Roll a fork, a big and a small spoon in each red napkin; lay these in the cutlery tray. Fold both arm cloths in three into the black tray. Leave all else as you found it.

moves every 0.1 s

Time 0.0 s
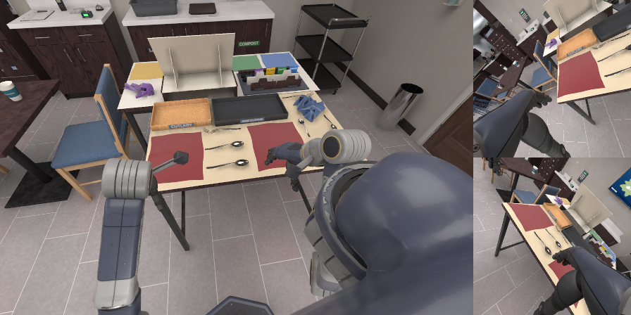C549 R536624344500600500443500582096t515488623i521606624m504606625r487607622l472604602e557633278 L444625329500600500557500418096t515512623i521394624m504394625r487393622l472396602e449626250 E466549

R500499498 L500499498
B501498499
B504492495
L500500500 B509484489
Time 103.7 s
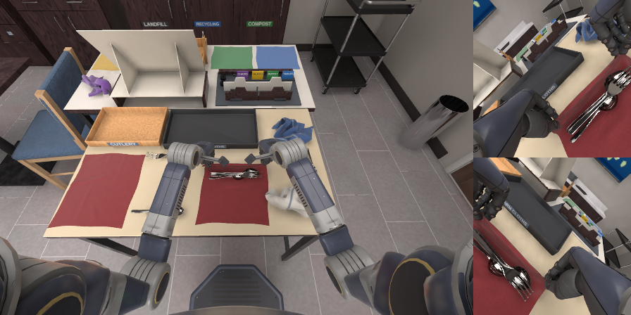C556 R528663358500600500478500598000t515538625i521549625m504547625r488547622l472549610e567631264 L477666356500600498481498402000t515459625i521446626m504450626r487453622l472451610e452633258 E500556

R500496492502500501500 L500495491502500500500
R500497491503500501500 L500496491503500500500
R500498490503500501500 L500497490503500499500
R500498490503500500500 L500498490503500499500
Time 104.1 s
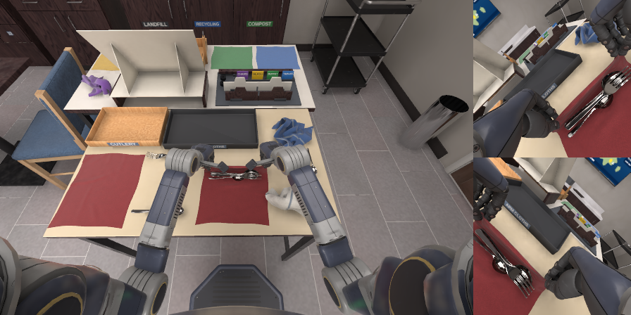C556 R528662354499600505478495597000t515538625i521549625m504547625r488547622l472549610e565633258 L477665352501600503481503402000t515459625i521446626m504450626r487453622l472451610e451634254 E500556

R500498490503500500500 L499498491503500499500
R500498491502500501500 L499498491
R501498492502500501500 L500499491502500500500
R500499494 L500499494502500500500
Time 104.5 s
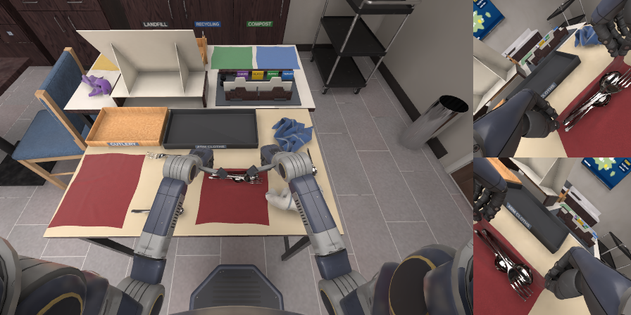C556 R528662351498600508478492597000t515538625i521549625m504547625r488547622l472549610e562633252 L477664349501600506481506402000t515459625i521446626m504450626r487453622l472451610e450634248 E500556

R500499495501500500500 L500499496
hold
hold
hold
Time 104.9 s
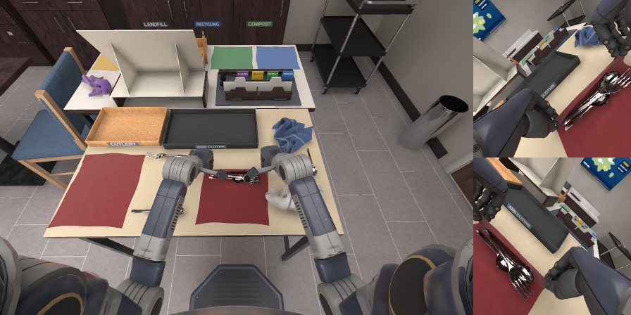C556 R528661351498600508478491597000t515538625i521549625m504547625r488547622l472549610e561634250 L477664349501600507481507402000t515459625i521446626m504450626r487453622l472451610e450634247 E500556

hold
R500500498501500500500 L500499498501500500500
R500500496 L500500496
R500500494501500500500 L500500494502500499500
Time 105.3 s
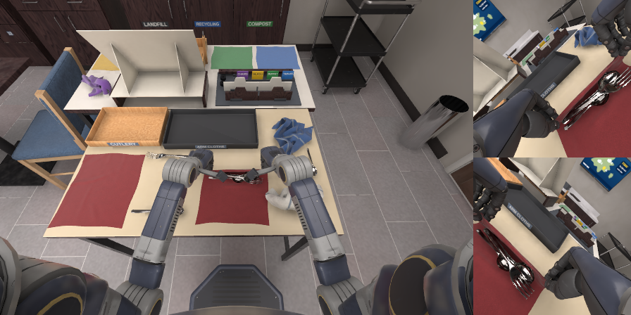C556 R528662350498600509478491597000t515538625i521549625m504547625r488547622l472549610e560634249 L477664348501600508481508402000t515459625i521446626m504450626r487453622l472451610e450634246 E500556

R500500493502500500500 L500500493503500499500
R501501492503500500500 L500501493503500500500
R500502490502500501500 L501501492503500500500
R500502490502500501500 L500501492503500499500
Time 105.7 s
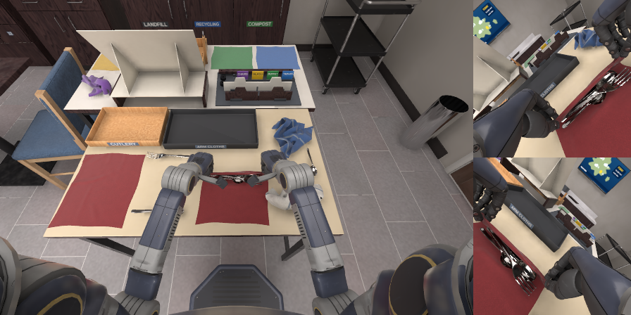C556 R528662347497599512478487597000t515538625i521549625m504547625r488547622l472549610e557634243 L477665345502599512481512403000t515459625i521446626m504450626r487453622l472451610e449634241 E500556

R501501490503500500500 L500501492503500499500
R501502491503500500500 L500502492503500499500
R500503491502500500500 L501502492503501499500
R500503491502500501500 L500503492503500500500
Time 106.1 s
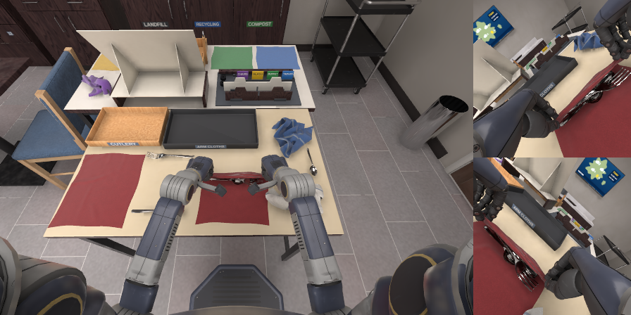C556 R529664343497599516478484596000t515538625i521549625m504547625r488547622l472549610e552633236 L477665343504599517480517403000t515459625i521446626m504450626r487453622l472451610e448633236 E500556

R500503492503500501500 L500503492503500500500
R500504492503500500500 L500504492503500499500
R500505491502500500500 L500504492
R500505491502500501500 L500504493502500500500
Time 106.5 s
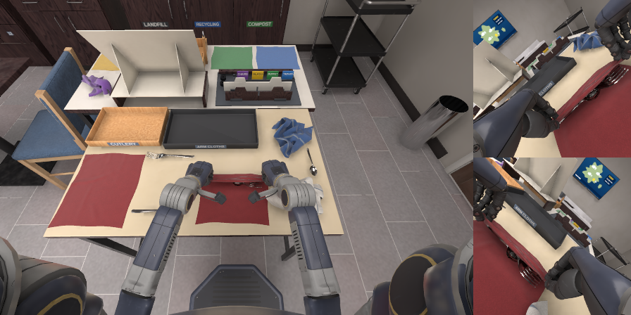C556 R529665341496598519479480596000t515539624i521549625m504547625r488547622l472549610e548631230 L477667340504598520481520404000t515459625i521446626m504450626r487453622l472451610e447632231 E500556

R500504492503500501500 L500504493503500500500
R500504492503500500500 L500504493503500499500
R500503493502500500500e490495490 L500503493502500499500
R501502495e492497493 L500502495
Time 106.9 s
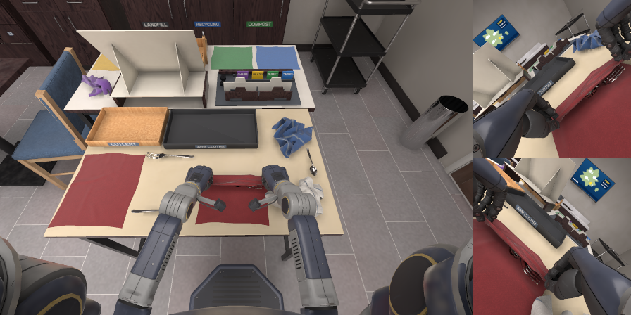C556 R529667338495597523479477595000t515538624i521549625m504547625r488547622l472549610e544629225 L477669338505597523481524405000t515459625i521446626m504450626r487453622l472451610e446631227 E500556

R500501497501500500500 L500501497501500500500
R500501498
hold
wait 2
R500500498 L500500498
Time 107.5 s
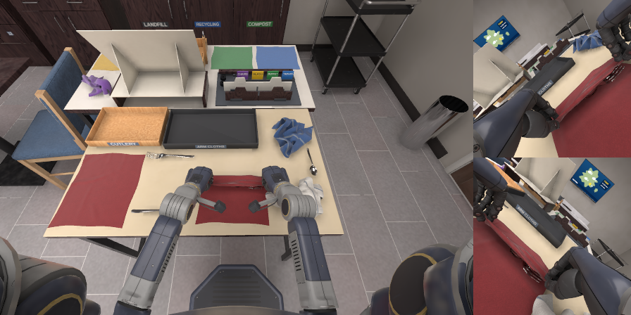C556 R529668337495597524479476595000t515538624i521549625m504547625r488547622l472549610e543628223 L477669337505597524481525405000t515459625i521446626m504450626r487453622l472451610e446630226 E500556

R500501497 L500501498
R500502496499500501500 L500502497499500500500
R500503496 L500503497
R500504496499500500500 L500504497499500501500
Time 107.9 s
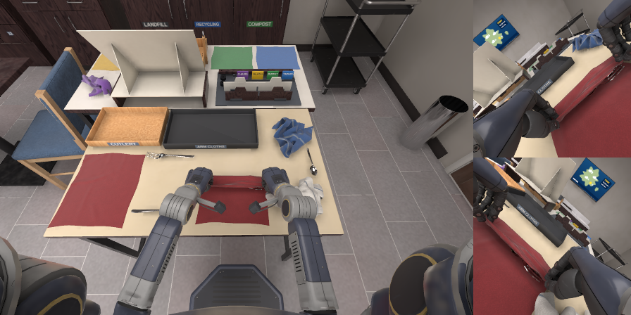C556 R529669336495597523479477595000t515538624i521549625m504547625r488547622l472549610e543628223 L477670336505597523481524405000t515459625i521446626m504450626r487453622l472451610e446630225 E500556

R500504495 L500504496499500501500
R500504495499500500500 L500503496499500500500
R500504495498500500500 L500503496499500500500
R500503496 L500502497
